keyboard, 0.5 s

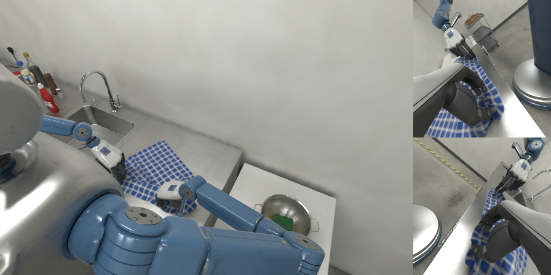R -143 1052 536, -1 100 1, -89 -1 45, 46, tips 21 33 177, 34 100 178, 9 100 178, -14 57 94, -30 55 85. L -453 1026 699, 1 100 0, -89 1 45, 47, tips 21 -32 176, 34 -100 178, 9 -100 178, -14 -57 94, -30 -55 85. Camera 1149, 2 72 69, 100 -3 0

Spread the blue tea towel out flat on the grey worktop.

R> a4 r29 w2 L> d53 r45 w29 e3 x1
